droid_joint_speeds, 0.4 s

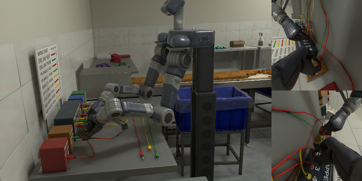R joints -23 35 -20 70 16 -47 -65, 573 156 73, 70 0 -71, 0 100 -1, 2, tips 16 34 124, 17 58 125, 6 45 63, -10 43 56, -22 42 51. L joints 32 28 -1 79 49 -87 -129, 570 335 73, 70 11 -70, -6 99 10, 3, tips 17 -34 124, 16 -57 125, 7 -45 63, -10 -43 56, -22 -42 51. Torso joints 646. Base. Camera 406 1492 589, -7 -97 -25, -100 8 -5

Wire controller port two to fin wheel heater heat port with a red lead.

[-0.01, 0.07, 0.00, -0.23, 0.08, 0.17, -0.09, 1.00, 0.000, 0.000, 0.000, 0.000, 0.000, 0.000, 0.000, 0.000, 0.000, 0.000, 0.000, 0.000, 0.000, 0.000, 0.000, -0.02, 0.09, -0.01, -0.25, 0.04, 0.06, -0.16, 1.00, 0.000, 0.000, 0.000, 0.000, 0.000, 0.000, 0.000, 0.000, 0.000, 0.000, 0.000, 0.000, 0.000, 0.000, 0.000, 0.000, 0.000, 0.000, 0.000]
